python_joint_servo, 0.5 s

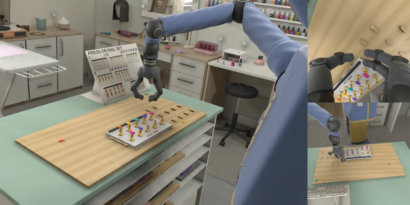R joints 121 50 -128 105 -72 16 -65, 740 -390 887, 0 1 -100, -90 -44 -1, 23, tips 0 -23 159, 15 21 160, -15 22 160. Torso joints 571. Base. Camera 88 861 1443, 40 -83 -37, -88 -47 9
arm.servo_j([2.115, 0.880, -2.226, 1.838, -1.259, 0.273, -1.132])
arm.gripper.move(0.023)
arm.move_thumb(0.000, -0.023, 0.159)
arm.move_index(0.015, 0.021, 0.160)
arm.move_middle(-0.015, 0.022, 0.160)
torso.move(0.571)
base.move(0.000, 0.000, 0.000)

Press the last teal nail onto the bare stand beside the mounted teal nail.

arm.servo_j([2.070, 0.914, -2.219, 1.595, -1.307, 0.291, -0.583])
arm.move_middle(-0.015, 0.023, 0.160)
